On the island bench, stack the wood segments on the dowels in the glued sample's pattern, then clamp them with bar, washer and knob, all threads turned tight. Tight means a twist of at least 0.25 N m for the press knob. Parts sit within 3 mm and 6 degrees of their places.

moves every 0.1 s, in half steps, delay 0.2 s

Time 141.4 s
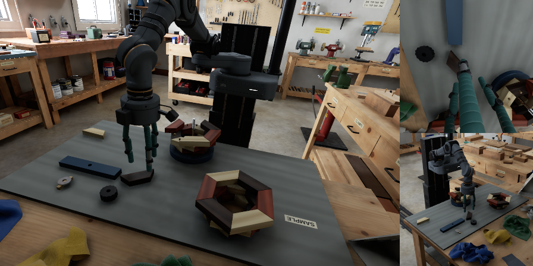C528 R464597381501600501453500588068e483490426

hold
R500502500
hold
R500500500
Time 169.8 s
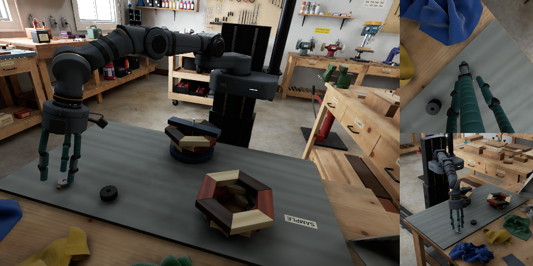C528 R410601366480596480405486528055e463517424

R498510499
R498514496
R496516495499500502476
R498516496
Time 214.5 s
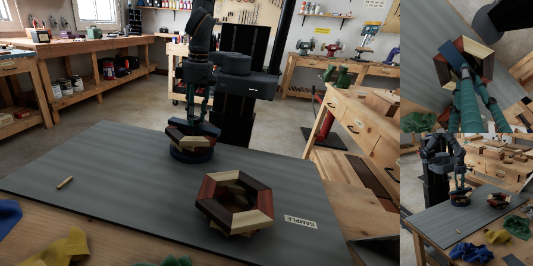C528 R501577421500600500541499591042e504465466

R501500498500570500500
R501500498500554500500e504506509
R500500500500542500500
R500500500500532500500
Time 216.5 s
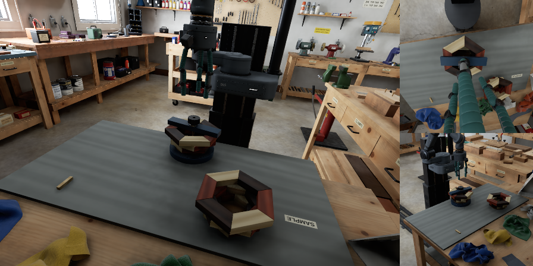C528 R501549421500600499594500533070e505457478

R500492500
R500498500502502501500
hold
R500502500500500500500
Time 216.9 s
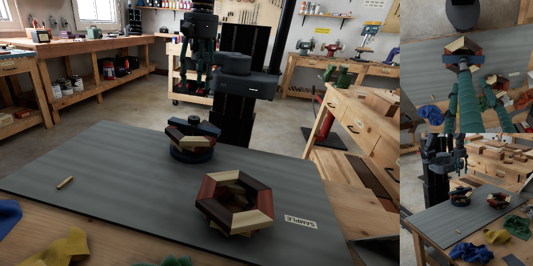C528 R501544421500600500595500533070e504456479

hold
hold
hold
hold
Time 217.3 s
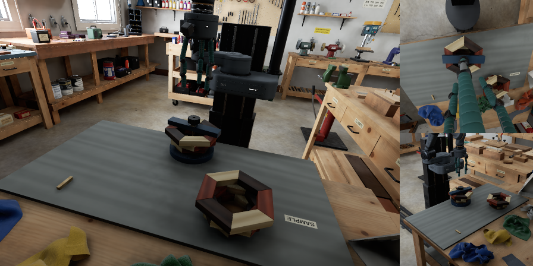C528 R501544421500600500595500532070e504456479

hold
hold
hold
hold
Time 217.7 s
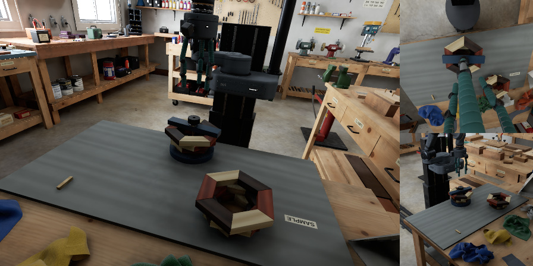C528 R501544421500600500595500532070e504456479

hold
hold
hold
hold
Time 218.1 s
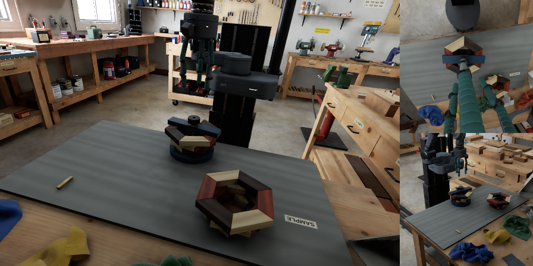C528 R501544421500600500595500532070e504456479

done
